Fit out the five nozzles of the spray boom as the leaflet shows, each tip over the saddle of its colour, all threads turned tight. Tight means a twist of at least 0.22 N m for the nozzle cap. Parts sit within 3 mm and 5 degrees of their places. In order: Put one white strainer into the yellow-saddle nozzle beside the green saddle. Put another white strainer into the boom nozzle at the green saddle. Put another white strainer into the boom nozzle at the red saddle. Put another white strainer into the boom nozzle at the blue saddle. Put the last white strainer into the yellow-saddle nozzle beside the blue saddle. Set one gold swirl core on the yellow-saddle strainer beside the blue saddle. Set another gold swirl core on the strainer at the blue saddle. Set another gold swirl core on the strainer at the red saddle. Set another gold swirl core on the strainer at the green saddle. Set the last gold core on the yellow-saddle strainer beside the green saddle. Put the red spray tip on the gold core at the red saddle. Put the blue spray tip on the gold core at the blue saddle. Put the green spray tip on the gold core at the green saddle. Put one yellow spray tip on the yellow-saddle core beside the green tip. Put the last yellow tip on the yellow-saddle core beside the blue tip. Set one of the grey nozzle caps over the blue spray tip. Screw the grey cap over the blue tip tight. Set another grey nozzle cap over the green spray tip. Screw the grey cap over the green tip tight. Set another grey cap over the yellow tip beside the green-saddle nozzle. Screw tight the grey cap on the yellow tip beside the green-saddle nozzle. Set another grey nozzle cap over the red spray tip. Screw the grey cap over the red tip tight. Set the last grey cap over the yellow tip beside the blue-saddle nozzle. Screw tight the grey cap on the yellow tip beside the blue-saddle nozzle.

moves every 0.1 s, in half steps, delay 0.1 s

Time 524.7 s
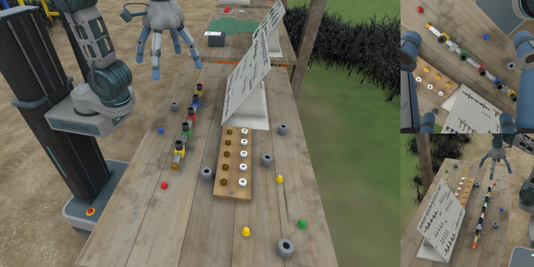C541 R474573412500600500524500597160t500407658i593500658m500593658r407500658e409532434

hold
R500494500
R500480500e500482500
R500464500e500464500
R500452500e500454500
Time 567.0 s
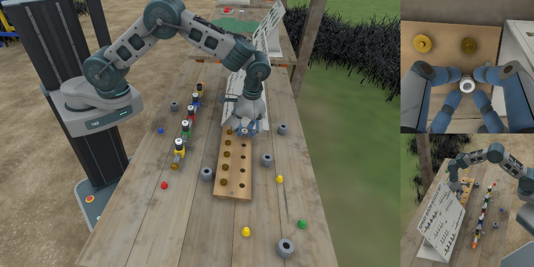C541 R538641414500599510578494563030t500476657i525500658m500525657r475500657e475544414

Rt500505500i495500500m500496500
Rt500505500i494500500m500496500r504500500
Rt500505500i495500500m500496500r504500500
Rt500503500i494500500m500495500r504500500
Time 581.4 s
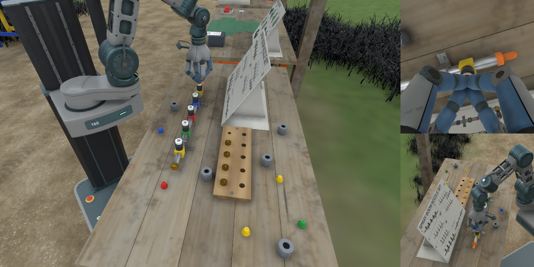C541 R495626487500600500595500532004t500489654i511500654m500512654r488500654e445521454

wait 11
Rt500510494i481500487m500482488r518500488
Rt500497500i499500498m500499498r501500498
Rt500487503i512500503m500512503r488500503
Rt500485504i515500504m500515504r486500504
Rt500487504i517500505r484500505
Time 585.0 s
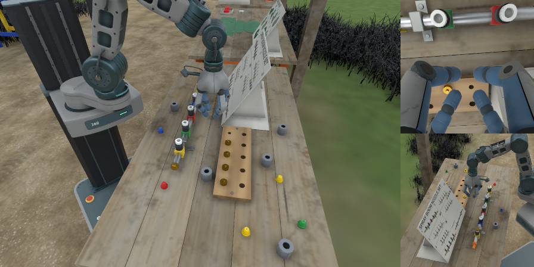C541 R510623412500600501584500554033t500474658i526500658m500526658r474500658e447522418

R562532428499492499500
R556532455499492499500
R545524477
R524512494499498499500
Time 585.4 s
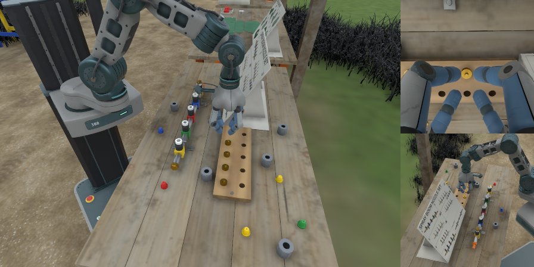C541 R521629401500600500582500558033t500474658i526500658m500526658r474500658e458529412

R510504499
hold
hold
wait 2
R499518501
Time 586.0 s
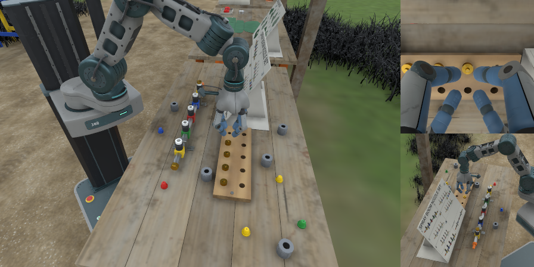C541 R522630401500600500581500558033t500474658i526500658m500526658r474500658e459530412

R499536501
R500554500
R499560499
R497552500
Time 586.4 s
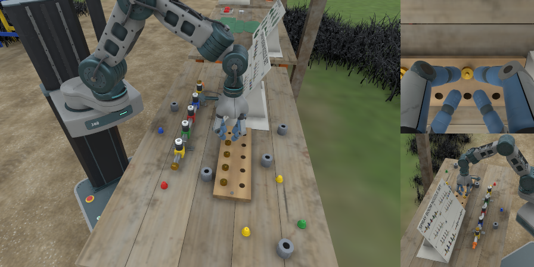C541 R522638401500600500581500558033t500474658i526500658m500526658r474500658e463533412

R499534501
R500516500
hold
Rm500499500
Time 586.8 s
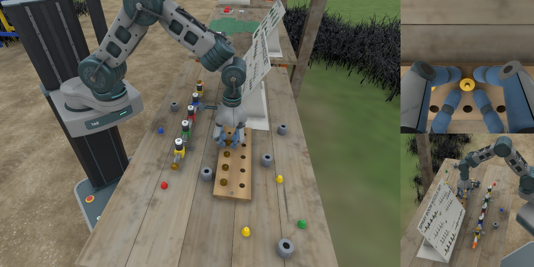C541 R522643401500600500581500558032t500474658i526500658m500526658r474500658e465535411

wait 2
Rt500505500i495500500m500495500r506500500
hold
Rt500505500i494500500m500495500
Rt500505500i495500500m500495500r506500500
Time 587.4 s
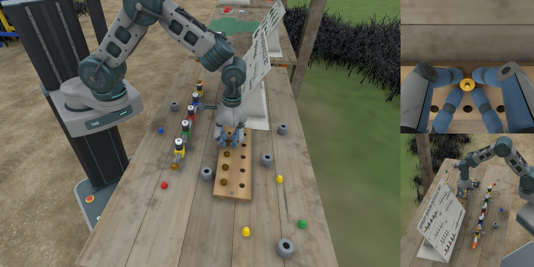C541 R522643401500600500581500558023t500479658i522500658m500521658r479500658e465535411

Rt500505500i495500500m500495500r505500500
Rt500506500i495500500m500495500r506500500
Rt500505498i493500497m500493497r507500497
Rt500513492i479500488m500479488r521500488
Rt500521486i468500478m500467478r532500478
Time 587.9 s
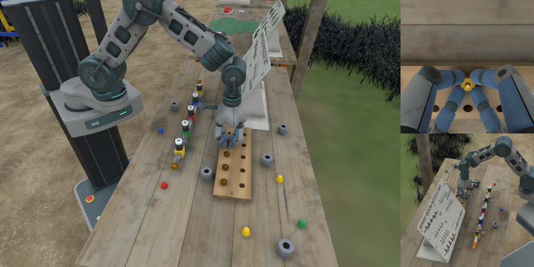C541 R522643401500600500581500558017t500482658i519500658m500519658r482500658e465535411

Rt500523485i465500475m500465475r535500475
R499500501i466500476r534500476
R499492501t500515491i470500480m500471480r529500480
R496478504r525500482
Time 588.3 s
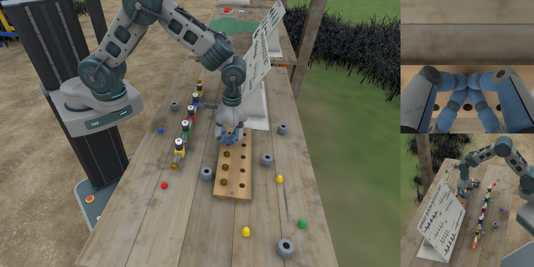C541 R522643401501600500581500558004t500489653i512500654m500512654r489500654e464534411

R491458508t500515491i474500482m500474481r526500481
R475448523t500516490i473500480m500473480r527500480
R453450544
R435456562
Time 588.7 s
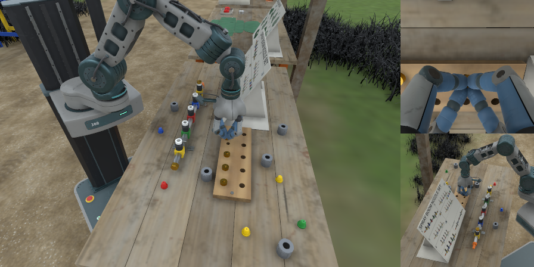C541 R518635404500600500581500558004t500489653i512500654m500512654r489500654e457528414

R426464573
R430470580
R438472586
R448472593
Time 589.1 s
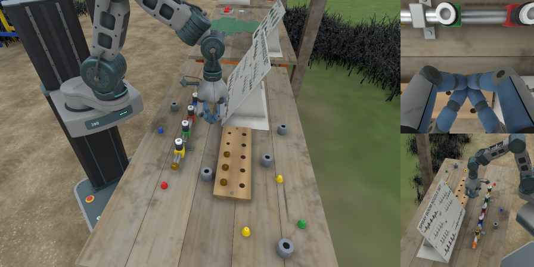C541 R506628417501600500581499558004t500489653i512500654m500512654r489500654e446522420

R456472599
R464472602
R472472604
R477474601
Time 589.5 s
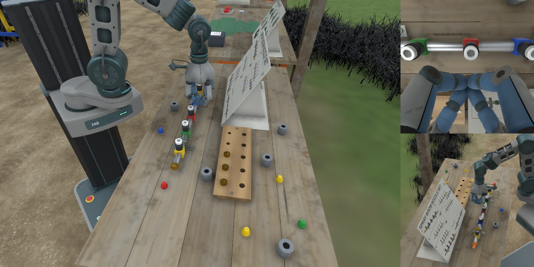C541 R495621440501600500581500558004t500489653i512500654m500512654r489500654e434518429

R483474599
R488478586
R491484566
R493490539
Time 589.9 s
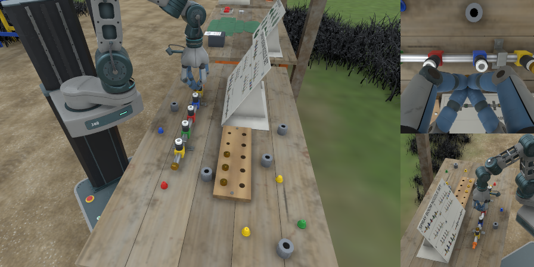C541 R492617457500600500582500558004t500489653i512500654m500512654r489500654e432517434

R498496516
hold
hold
hold
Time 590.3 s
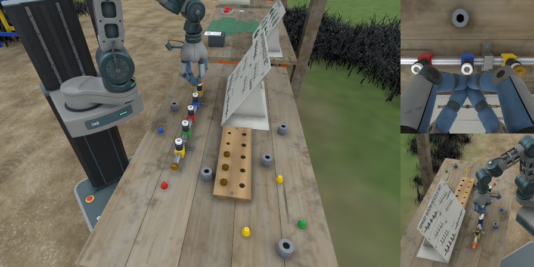C541 R491616462500600500581500558004t500489653i512500654m500512654r489500654e433517436

R499518499
R499538499
R500546497
R501540499
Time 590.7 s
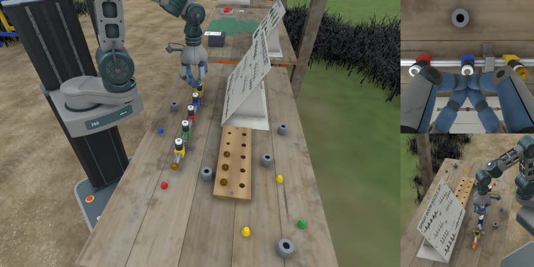C541 R491621462500600500581500558004t500489653i512500654m500512654r489500654e436518437

R500530500
R500520500
R500510500
R499502499
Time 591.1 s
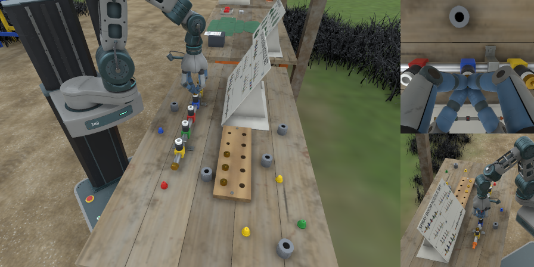C541 R491626462500600500581500558004t500489653i512500654m500512654r489500654e438518438

hold
hold
Rt500514492i476500483m500475483r524500483
Rt500503498i489500493m500489493r510500493
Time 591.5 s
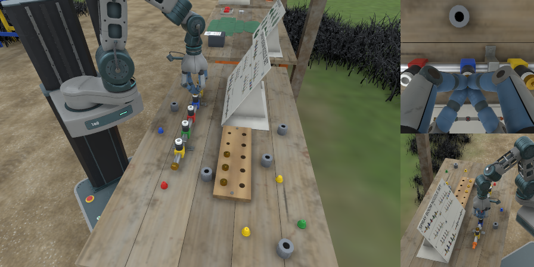C541 R491626462500600500581500558004t500489653i512500654m500512654r489500654e438518438

Rt500491503i507500501m500507501r492500501
Rt500486504i513500503m500514503r486500503
R500502500t500485504i515500504m500515504r485500504
Rm500511503r490500503
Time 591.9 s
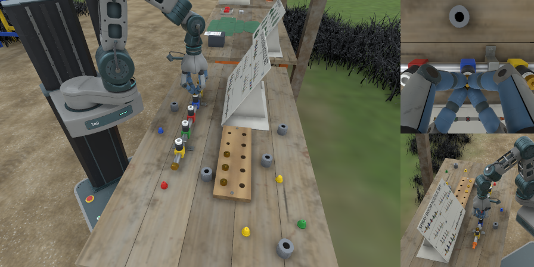C541 R491627462500600500581500558022t500479656i520500656m500519656r481500656e438519438

Rt500498500i504500501m500504501r496500501
hold
R500490500t500501500i499500500
R500472500
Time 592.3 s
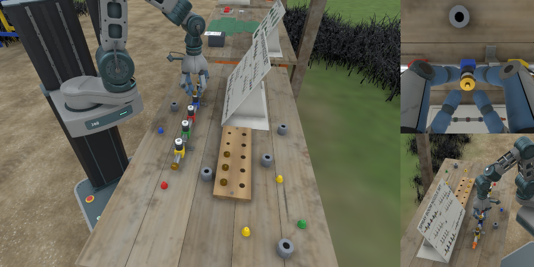C541 R491627462500600500581500558033t500474657i526500657m500526658r475500658e438518438

R506458483
R515458455m500499500
R526474426
R534494408
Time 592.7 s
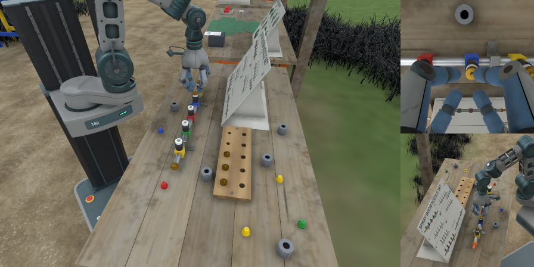C541 R493619456500600500581500558032t500474657i525500657m500526658r475500658e435518433

R537512399
R538518395
R538518395
R537518396
